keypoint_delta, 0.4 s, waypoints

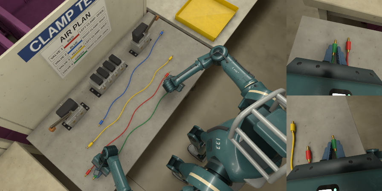R 223 1196 549, 41 77 49, 76 0 -65, 14. L -261 1196 -8, -44 75 -50, -75 0 66, 14. Base. Camera 1213, -1 94 35, 100 1 0

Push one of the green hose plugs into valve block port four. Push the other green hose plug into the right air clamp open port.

R512475496485500505467500531 L530450529493500515467500529 B500500500
